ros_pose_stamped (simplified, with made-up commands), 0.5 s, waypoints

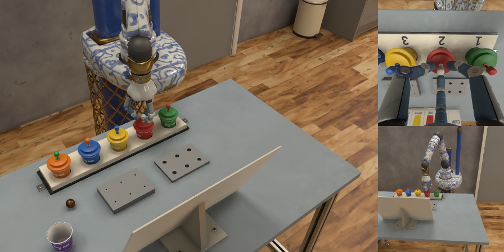R 383 -174 109, 0 0 -100, 48 88 0, 27, tips 0 -21 146, 19 10 146, -18 10 146. Base. Camera 1257 -663 949, -59 46 -66, 59 81 4
pose: {position: {x: 0.3830, y: -0.1742, z: 0.1091}, orientation: {x: 0.249, y: 0.969, z: 0.000, w: 0.002}}
gripper: {position: 0.0267}
thumb: {thumb_x: 0.0000, thumb_y: -0.0213, thumb_z: 0.1461}
index: {index_x: 0.0188, index_y: 0.0104, index_z: 0.1463}
middle: {middle_x: -0.0184, middle_y: 0.0104, middle_z: 0.1461}
base: {forward: 0.0000, left: 0.0000, turn_left: 0.000}

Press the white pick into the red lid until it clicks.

pose: {position: {x: 0.3690, y: -0.1743, z: 0.1737}, orientation: {x: 0.249, y: 0.969, z: 0.000, w: 0.002}}
gripper: {position: 0.0737}
thumb: {thumb_x: 0.0000, thumb_y: -0.0453, thumb_z: 0.1468}
index: {index_x: 0.0391, index_y: 0.0226, index_z: 0.1469}
middle: {middle_x: -0.0396, middle_y: 0.0225, middle_z: 0.1468}
